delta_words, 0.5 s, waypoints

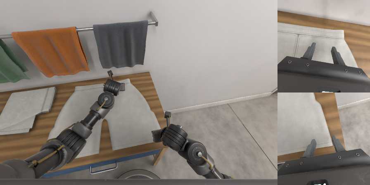R 110 647 239, -8 90 42, 98 0 19, 53. L -144 647 548, -6 76 65, 100 0 8, 53. Base. Head 0 52. Camera 1519, 0 79 61, 100 0 0

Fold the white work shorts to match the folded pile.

R left 5 down 16 near 5 tipaway 0 close 3 L right 47 down 13 away 92 tipaway 1 ccw 1 close 3
